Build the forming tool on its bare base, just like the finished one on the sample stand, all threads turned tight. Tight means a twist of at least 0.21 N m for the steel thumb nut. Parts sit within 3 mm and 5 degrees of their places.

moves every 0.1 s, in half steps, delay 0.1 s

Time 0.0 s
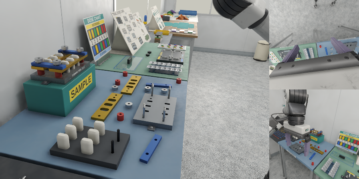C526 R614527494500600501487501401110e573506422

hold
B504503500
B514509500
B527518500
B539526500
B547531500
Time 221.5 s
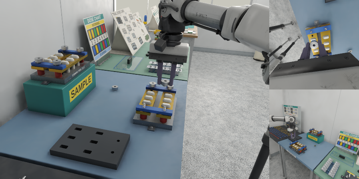C526 R528571408499600500401499512026e579520332

R503554484497474499500
R500556494
R500546500
R500530500501500502500
R500514500
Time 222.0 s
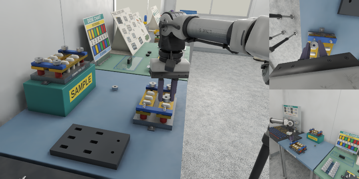C526 R529583403500600499401500489026e582521330

hold
hold
R500506500
R500512500
R500516500
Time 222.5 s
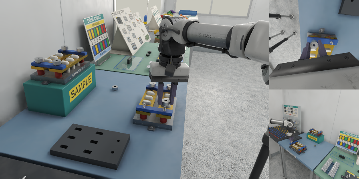C526 R529585403499600499401499489026e582522330

R500514500
R500514500
R500512500
R500508500
hold
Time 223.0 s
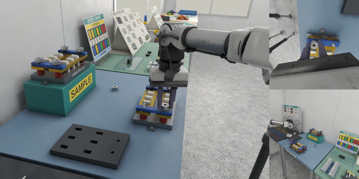C526 R529589403499600499401499489026e581524329

hold
R500502500500546500500e494524494
R500502500499592498500
R500502500499614498500
R501502502501616497500
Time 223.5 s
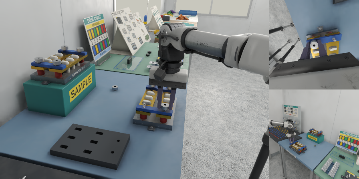C526 R529589403499600499405500530025e580527328

R501502502501618497500e489546493
R500502500501618497500
R500502500499618498500
R500502500500618500500
R500502500500618500500
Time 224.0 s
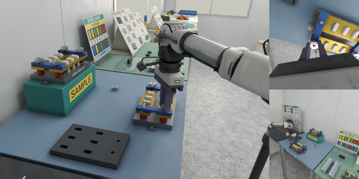C526 R529589403499600499478500598025e578537327

R500502500499616498500e489538499
R500502500499616498500e492526501
R500502500499618498500e500496500
R500502500499618498500
R500502500499616498500
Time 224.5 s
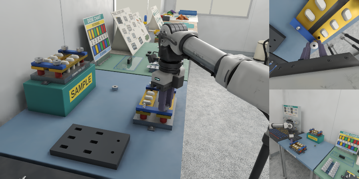C526 R529589403499600500574501567025e577543327

R500502500499616498500e500496500
R500502500500616500500e503488501
R500502500500616500500
R500500500499616498500e496506501
R500500500499618498500e499492503
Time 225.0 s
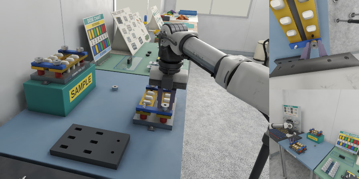C526 R529589403499600500595501470025e577544327

R500500500499618498500
R500500500499616498500e494510502
R500500500499616498500e499490503
R500500500499616498500
R500500500499616498500
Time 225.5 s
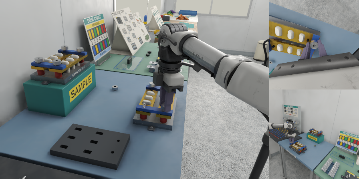C526 R529589403499600500522500402025e577544327

R500500500499616498500e500492500
R500500500500610500510e504478501
R498500501500570500508
R498500501500528500500
hold
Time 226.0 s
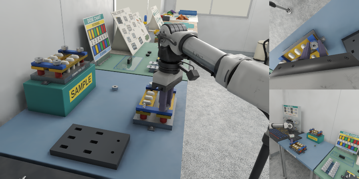C526 R529589403500600500443500418025e577543327

hold
hold
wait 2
R502500499500454500500
R502500499500406500500
R500500500500384500500
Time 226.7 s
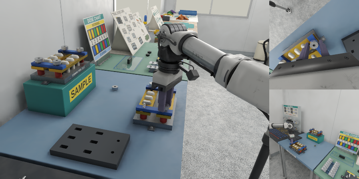C526 R529589403500600500452500413033e577542327

R500500500500384500500
R500500500500384500500
R500500500500384500500
R500500500500384500500
R500500500500384500500
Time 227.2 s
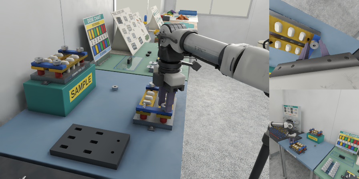C526 R529589403500600500551500414033e579533327

R500500500500384500500
R500500500501384502500
R500500500501384502500e506476506
R500500500500384500500e501490504
R500500500500384500500e503492501
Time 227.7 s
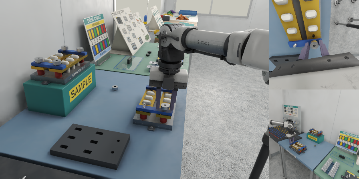C526 R529589403499600500600501501033e581524329

R500500500500384500500e498504501
R500500500500384500500
R500500500500384500500e497508499
R500500500498382501500e498500501
R500500500499384503500e498504501
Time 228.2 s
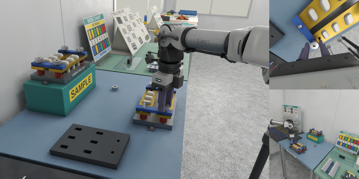C526 R529589403500600500549500587033e581524329

R500500500499384503500e500500500
R500500500501384502500e503496501
R500500500500384500500e499502498
R500500500500384500500
R500500500500384500500e497506499
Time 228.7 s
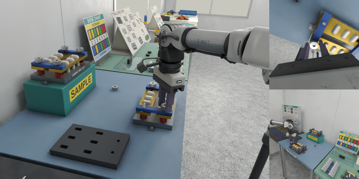C526 R529589403499600499449500586033e581524329

R500500500500384500500e500502500
R500500500500384500500
R500500500498390501467
R500498500498424501500
R500500500500462500500e503490501
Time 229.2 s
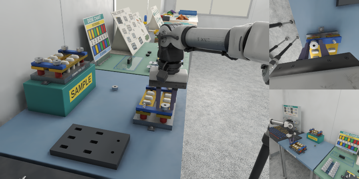C526 R529589403500600499400500500033e582519331

R500500500
R500500500500496500500
hold
hold
hold
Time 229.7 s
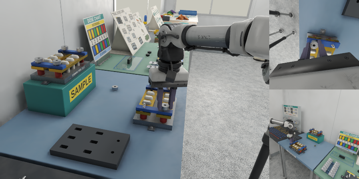C526 R529589403500600499402500483025e582518331

hold
R500500500500548500500
R500500500500594500500
R500500500502614499500
R500500500502616499500e491550486
R500500500500616500500
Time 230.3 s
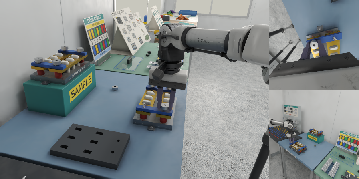C526 R529589403500600499406500535025e581523329

R498500501500616500500
R498500501499616498500
R498500501499618498500e486542496
R498500501499616498500
R498500501500616500500
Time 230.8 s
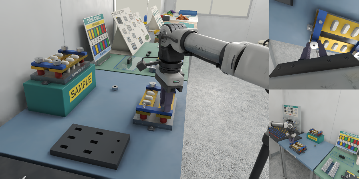C526 R529589403500600499484501599025e579534327

R498500501500616500500
R498500501500616500500
R499500503501616497500
R499500503499618498500
R499500503500618500500e500498500
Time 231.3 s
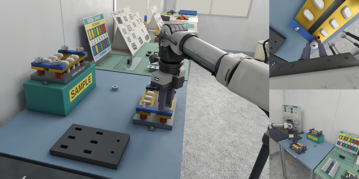C526 R529589403499600499577501564025e577543327

R499500503502616499500
R499500503501616497500
R499500503499616498500e498496501
R499500503499616498500e499486503
R499500503499616498500
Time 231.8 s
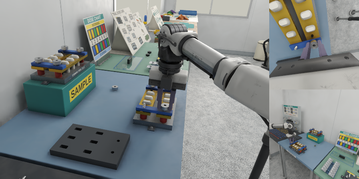C526 R529589403499600500594500465025e576544327

R501500502499618498500e498500501
R501500502499618498500e500492500
R501500502499616498500
R501500502499616498500e497508499
R501500502499616498500e501484502
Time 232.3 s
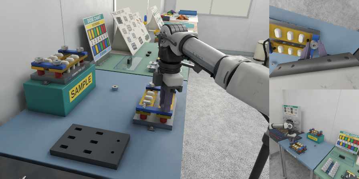C526 R529590403499600500517500401025e576544327

R501500502499610498510
R500500500499570498508
R500500500499528498500
hold
hold
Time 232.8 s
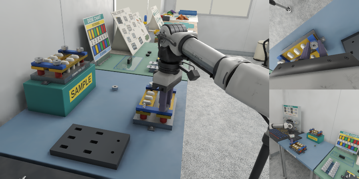C526 R529590403500600500446500416025e576544327

hold
hold
hold
R500500500500454500500
R500500500501406502500
R500500500501384502500
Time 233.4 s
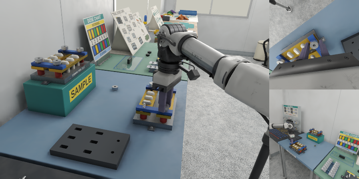C526 R529590403500600500456500410033e576543327

R500500500500384500500
R500500500500384500500e509458503
R500500500500384500500
R500498500501384502500
R500500500500384500500
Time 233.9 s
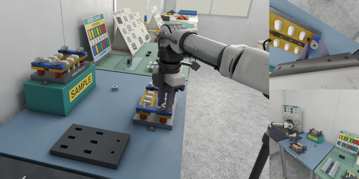C526 R529590403500600500556500417033e579534327

R500500500500384500500
R500500500500384500500
R500500500501384502500
R500500500501384502500e504492501
R500500500500384500500
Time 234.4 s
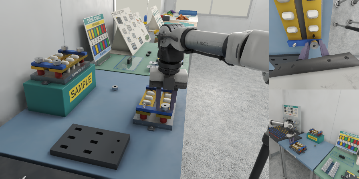C526 R529590403500600500600500507033e581524329

R500500500500384500500e497510499
R500498500498384501500e498502501
R501500502501384502500e499506498
R500500500501384502500e500500500
R500500500500384500500
